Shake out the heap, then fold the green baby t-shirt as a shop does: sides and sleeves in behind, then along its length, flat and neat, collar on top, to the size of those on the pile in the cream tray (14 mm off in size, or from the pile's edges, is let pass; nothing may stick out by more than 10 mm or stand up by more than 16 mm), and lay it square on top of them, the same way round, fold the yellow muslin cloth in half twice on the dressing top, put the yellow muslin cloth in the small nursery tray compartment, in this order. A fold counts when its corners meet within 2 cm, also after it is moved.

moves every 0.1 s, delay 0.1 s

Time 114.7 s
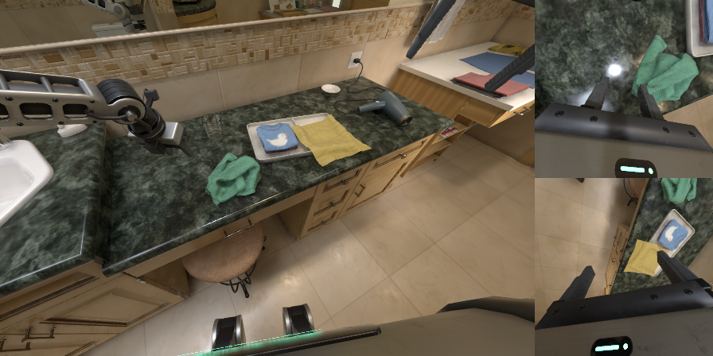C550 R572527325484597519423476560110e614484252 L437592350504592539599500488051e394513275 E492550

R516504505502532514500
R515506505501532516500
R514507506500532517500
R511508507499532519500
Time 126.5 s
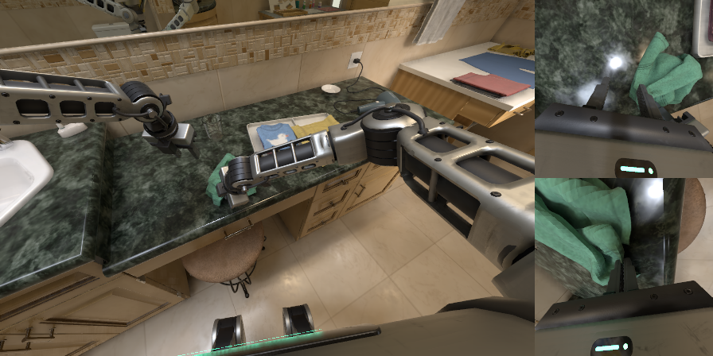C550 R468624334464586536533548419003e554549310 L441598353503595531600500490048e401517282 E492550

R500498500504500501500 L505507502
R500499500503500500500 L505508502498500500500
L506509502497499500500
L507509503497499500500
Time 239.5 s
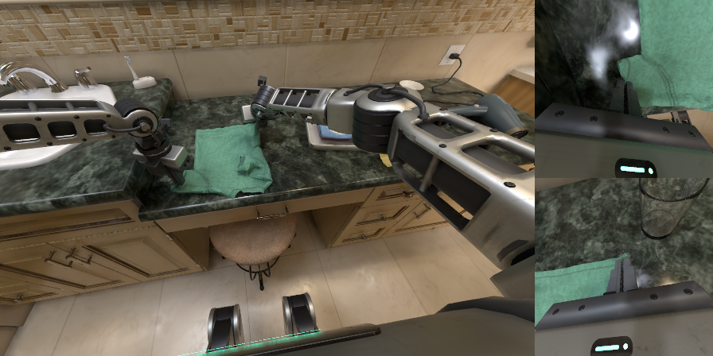C550 R488597401480570569596500528003e546539311 L437604332501600507598500479003e393524277 E492550

R486492497503497501500
R486494497503497501500
R485498496
R486501497502498501500
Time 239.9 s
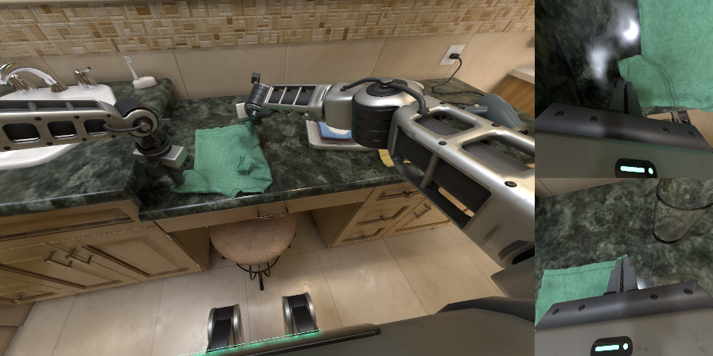C550 R482594400476567571595500532003e543537311 L437604332501600507598500479003e393524276 E492550

R487504497503497501500
R487506497503497501500
R487506497502497501500
R489506497502498500500
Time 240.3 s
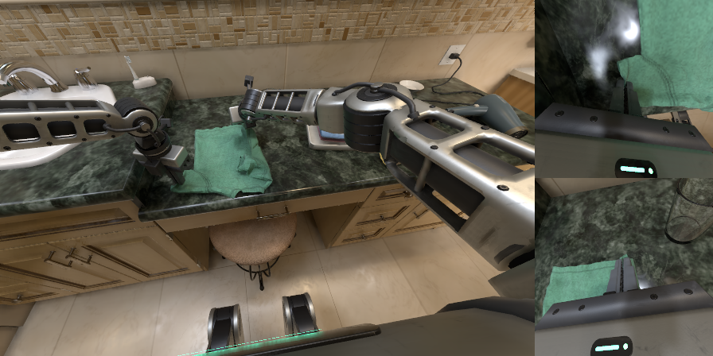C550 R476595398473564572594500535003e540540310 L437604332501600507598500479003e393524276 E492550

R490506498502498500500
R491508498502499501500
R493508498
R493508498501499501500
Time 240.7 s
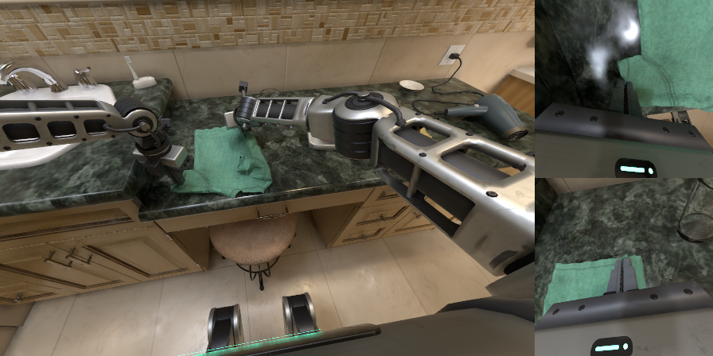C550 R472598398471562573593500537003e537542309 L437604332501600507598500479003e393524276 E492550

R494507499
R496507499501499500500
R497503499
hold
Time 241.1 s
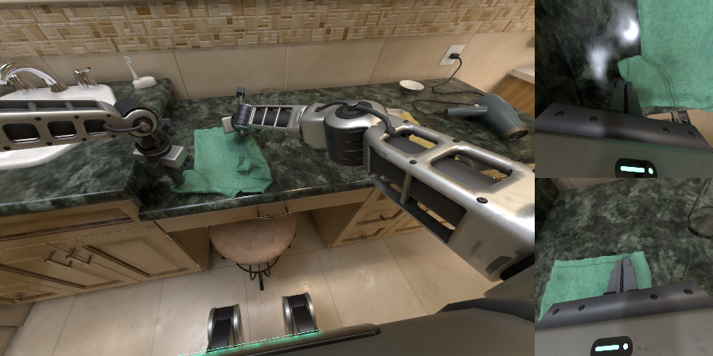C550 R470601397470561574592500538003e535544308 L437604332501600507598500479003e393524276 E492550

R500500500
hold
R500500500500500500510
R500501500500500500506
R499501500500500500514
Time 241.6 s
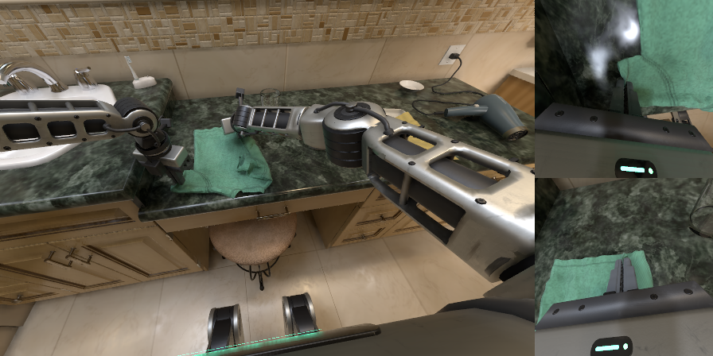C550 R470601397470561574592500538012e535544308 L437604332501600507598500479003e393524276 E492550

R499501500
R498501500500500500506
R498502499
R497502498
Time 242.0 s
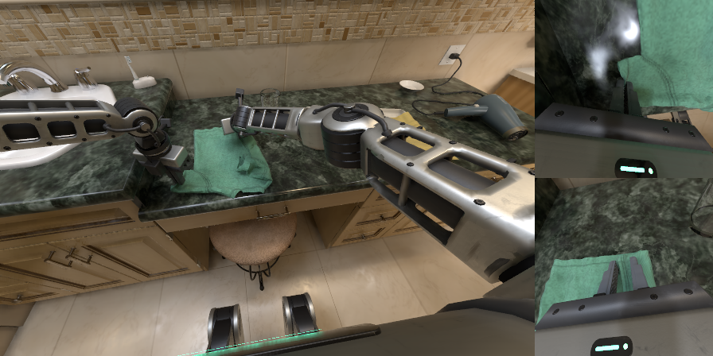C550 R469602397470561574592500538023e534545308 L437604332501600507598500479003e393524276 E492550

R495501498
R493500498501499500500
R491500497501498501500
R491500496501498501500
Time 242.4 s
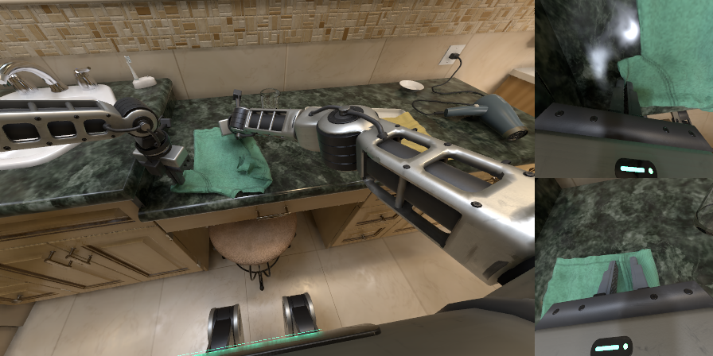C550 R467602396469560574592500539023e532546307 L437604332501600507598500479003e393524276 E492550

R492500495501498500500
R494499495
R498496495499500500500
R501492494498501499500
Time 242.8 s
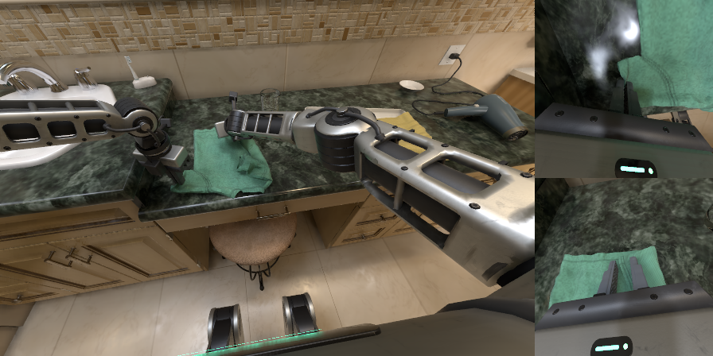C550 R464602394467559573591500541023e532545307 L437604332501600507598500479003e393524276 E492550

R504487493496502497500
R506482492494502496500
R506479491493503496500
R507479490492503496500
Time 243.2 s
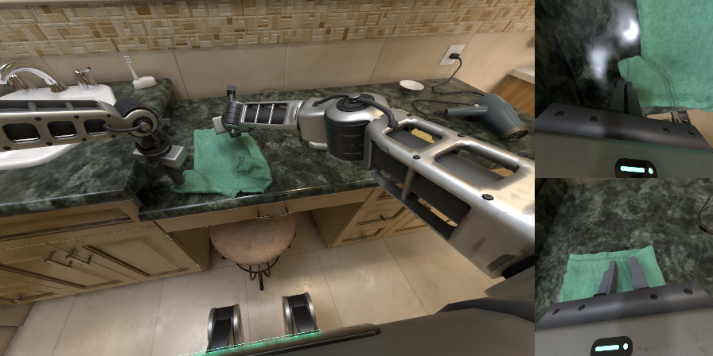C550 R466595391472565570592499539023e536538310 L437604332501600507598500479003e393524276 E492550

R506482490491503497500
R507485491491503499500
R509490492491503501500
R510492492490504502500
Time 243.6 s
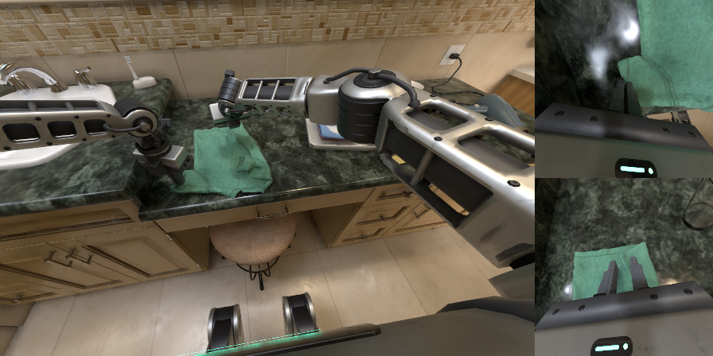C550 R469588387477575562594500534023e540533311 L437604332501600507598500479003e393524276 E492550

R513495493489505503500
R515495493488507505500
R519495494487509506500
R519495494486510506500
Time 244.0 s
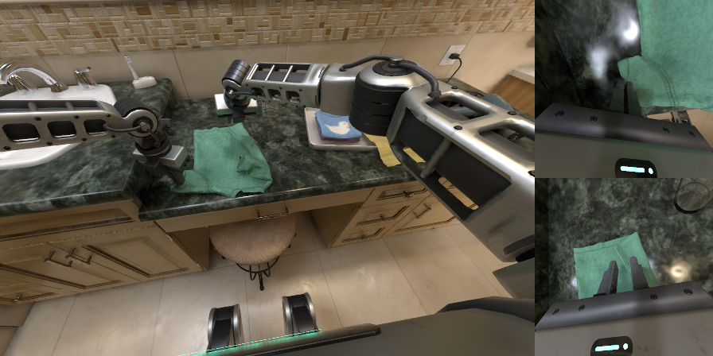C550 R475586384477583551596511525023e545531312 L437604332501600507598500479003e393524276 E492550

R520496494485510505500
R521497494485511505500
R521497494486511505500
R521497495487511504500
